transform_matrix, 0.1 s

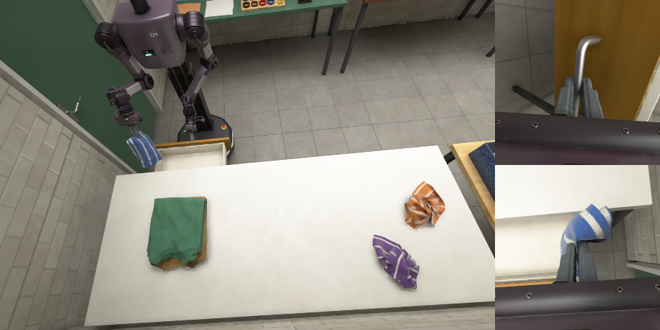R 478 -172 1005, 50 0 -86, 0 -100 0, 3. L 348 46 696, 82 0 -57, 57 0 82, 10. Base. Camera 1233 479 2014, -45 -5 -89, 6 99 -9
right matrix: 0.864 0.000 0.504 0.478 -0.002 -1.000 0.003 -0.172 0.504 -0.004 -0.864 1.005; gripper: 0.003
left matrix: -0.005 0.568 0.823 0.348 1.000 0.005 0.003 0.046 -0.002 0.823 -0.568 0.696; gripper: 0.010
base: 0.000 0.000 0.000

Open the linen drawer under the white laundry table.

right matrix: 0.863 -0.002 0.505 0.478 -0.003 -1.000 0.002 -0.173 0.505 -0.003 -0.863 1.006; gripper: 0.001
left matrix: -0.002 0.574 0.819 0.344 1.000 -0.002 0.004 0.047 0.004 0.819 -0.574 0.693; gripper: 0.006
